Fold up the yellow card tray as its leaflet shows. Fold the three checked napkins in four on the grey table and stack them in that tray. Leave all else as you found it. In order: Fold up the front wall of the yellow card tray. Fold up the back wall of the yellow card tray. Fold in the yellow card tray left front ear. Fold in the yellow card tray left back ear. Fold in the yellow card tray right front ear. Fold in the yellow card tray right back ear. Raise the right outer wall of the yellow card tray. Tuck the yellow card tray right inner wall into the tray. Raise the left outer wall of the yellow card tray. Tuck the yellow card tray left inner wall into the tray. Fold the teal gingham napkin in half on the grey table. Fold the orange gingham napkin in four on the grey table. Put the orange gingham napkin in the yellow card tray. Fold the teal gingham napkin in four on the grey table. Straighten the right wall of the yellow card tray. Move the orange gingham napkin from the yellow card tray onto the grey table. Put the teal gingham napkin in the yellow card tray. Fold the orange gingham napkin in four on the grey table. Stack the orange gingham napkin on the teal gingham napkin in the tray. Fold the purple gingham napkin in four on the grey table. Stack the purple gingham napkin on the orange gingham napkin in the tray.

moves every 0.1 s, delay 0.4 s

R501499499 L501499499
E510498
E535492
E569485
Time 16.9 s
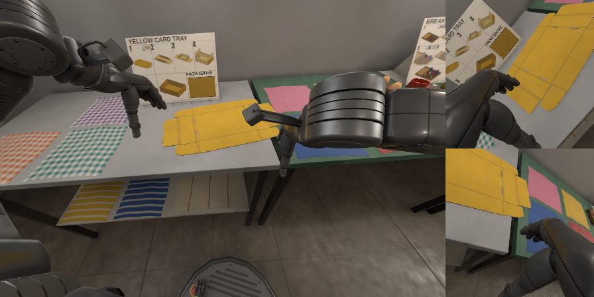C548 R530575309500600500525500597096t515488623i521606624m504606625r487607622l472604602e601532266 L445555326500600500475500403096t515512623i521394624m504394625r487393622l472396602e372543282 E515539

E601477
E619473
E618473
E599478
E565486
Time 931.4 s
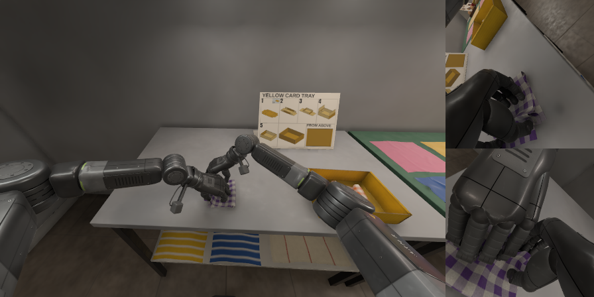C538 R489626349499600500400499503036t514522624i521572625m504572625r487573622l473575609e568586297 L487625330504597522400504503036t515479625i521428625m504428625r488427622l473425609e391562294 E502534

Lt498511500i500486501m500488501r500487500
Lt498517499i500484501
Li500485500m500488500r500487500
Rt502501501 Lt500503499i501490499m500490499
Lt501495500
Lt501492501
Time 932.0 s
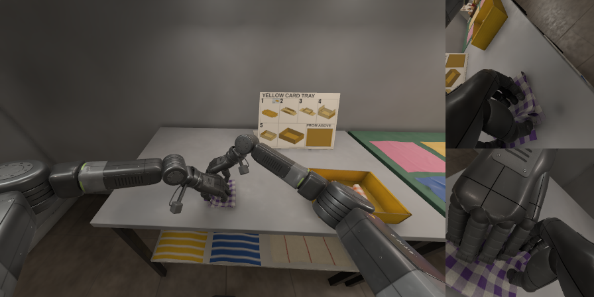C538 R489626349499600500400499503036t514521624i521572625m504572625r487573622l473575609e568586297 L487625330505597522400504503039t515480625i521427625m504425626r488425622l473425609e391562294 E502534

Lt502488501i500498500
R501502499500500501500 Lt503486501
Lt504485500
Lt504490499
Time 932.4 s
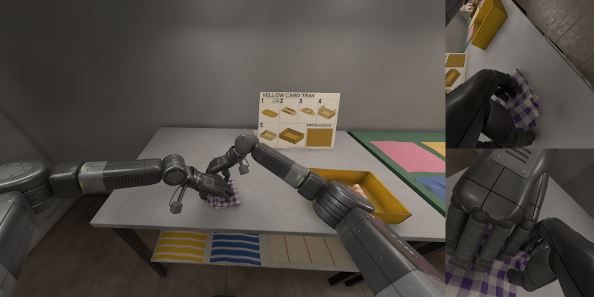C538 R489625349499600500400499503036t515521625i521572625m504572625r487573622l473575609e568586297 L487626330505597522400504503066t513492624i521411625m504410625r488412622l473425609e390562294 E502534

Lt503497499
Rt501501499 Lt502507499
Lt502514499
Rt498485499i500513500m500511500r500512500 Lt502515500
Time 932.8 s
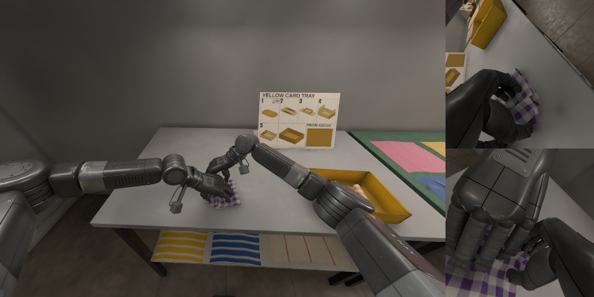C538 R489625349499600500400499503035t515522625i521572625m504572625r487573622l473575609e568586297 L487625330504597523400504503056t514480625i521409625m504409625r488412622l473425609e391562294 E502534

Rt498482500 Lt501514501
Rt498484500m500511500r500511500 Lt501512501
Rm500506500 Lt500511500
R501501499 Lt501508500
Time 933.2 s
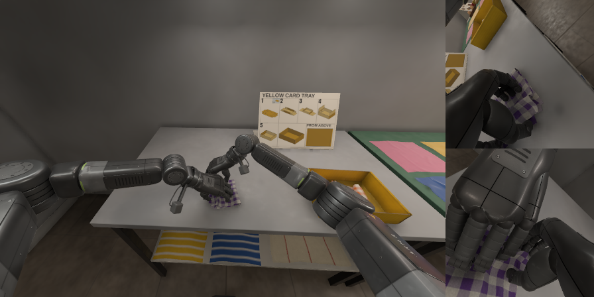C538 R489625349499600500400499503035t515522624i521572625m504572625r487573622l473575609e568586297 L487626330504597523400504503057t515481623i521409625m504409625r488412622l473425609e391562294 E502534

Lt501502500
hold
hold
hold
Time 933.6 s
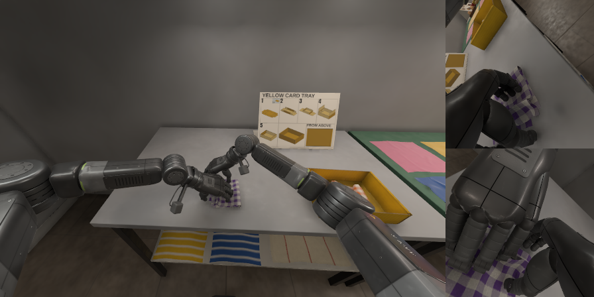C538 R489626349499600500400499503062t513507624i521585625m504583625r487585622l473575609e568586297 L487625330504597522400504503070t515494624i521409625m504409625r488412622l473425609e391562294 E502534

hold
R501497499 L500497499
R501493499 L500493499
R501487499 L501486499t501500500
R501482499 L501482499
R502479498 L503479499
R504480498 L504480499
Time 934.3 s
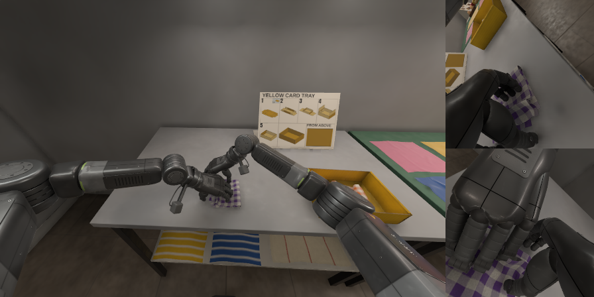C538 R489625349499600500400499503065t513505624i521585625m504586625r487586622l473575609e568586297 L487625329504597522400504503074t516498624i521409625m504409625r488412622l473425609e391562294 E502534

R503487499 L504486499
R502494500 L502494499
hold
hold
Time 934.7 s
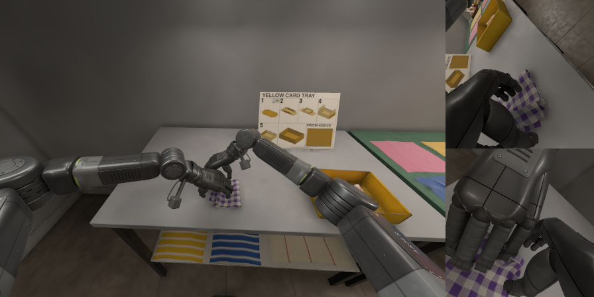C538 R490619349498600500400498503066t513505624i521585625m504586625r487586622l473575609e569583298 L488618329505597522400504503074t516498624i521409625m504409625r488412622l473425609e390560294 E502534

hold
R507494498t502508500i500494500m500494500r500495500l500499500 L508495498t499493500i500506500m500506500r500505500l500501500
R514490498t502513500i500488500m500489500r500489500 L515490498500500501500t499487500i500512500m500511500r500511500
R519487498t502514500i500488500m500488500r500488500 L521488499500500502500t499487500i500513500m500512500r500512500e518490512
R520489498500501499500t501511500i500495500m500494500r500495500 L521489499t500488500i500512500m500512500r500512500e520490512
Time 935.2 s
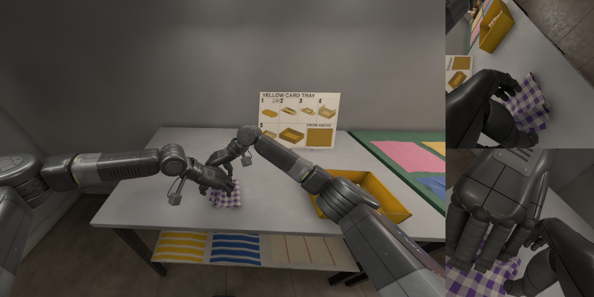C538 R490616349498600500400498503066t513505624i521585625m504586625r487586622l473575609e569582298 L488616329504597522400504503074t516498624i521409625m504409625r488412622l473425609e390558294 E502534

R520489498t500504500i500496500m500495500r500495500 L521490499t500499500i500501500m500501500r500503500l500496500
R519490497t500503500 L520491498501500501500t500491499i500505500m500502500r500503500l500499500
R517490498m500498500 L519490498t499500500i500502500m500502500r500502500l500501500
R516492498t501513498i500493499m500496499 L518491498500500501500t500496500i500505500m500505500
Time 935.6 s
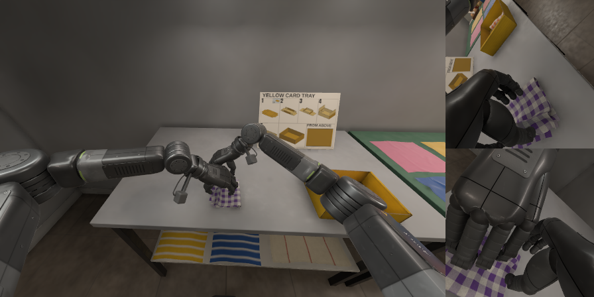C538 R494614348498600500400498503045t515516624i521575625m504576626r487576622l473574609e573581297 L493613329503597522400503503053t515487624i521420625m504419625r488421622l473426609e395556297 E502534

R514493498t500501500i500499500m500499500 L514493499500500501500t500498500i500503500m500505500
R510494498i500501500m500501500 L510495499500500501500t501492499i500504499m500502499
Rt499495501m500502500 L505496499t502478495i500511498m500505499
R501498499 Lt500499500i500501500m499500500
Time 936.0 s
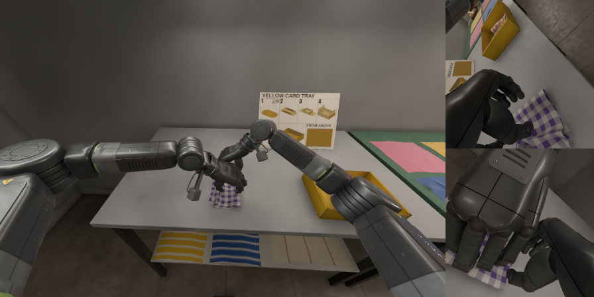C538 R502610348499600500400499504035t515521624i521571625m504571626r487572622l473574609e578580296 L501610329502597523400501503040t515480624i521426625m504424625r488427622l473425609e401554301 E502534

Lt500493499i500504500m500504500
L500499499t499511503i500494502m500499501
Li500496501
R500500499 L500500499
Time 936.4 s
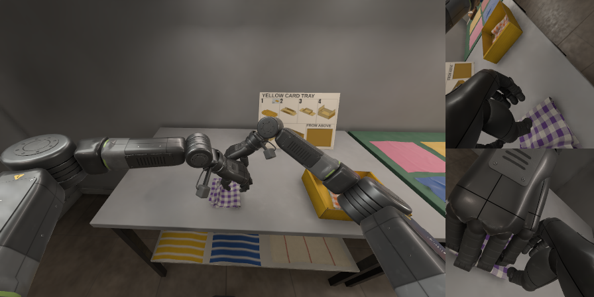C538 R506608348499600500400499504031t515524624i521570625m504571625r487571622l473574609e581579295 L505608329501597522400500503031t515475624i521430625m504428625r488428622l473426609e405552303 E502534

R498502499 L499502499500500501500
R497504499500500501500 L497504499
R497505499 L497505499500500501500t500501500
R498505499500500502500 L497505499500500501500
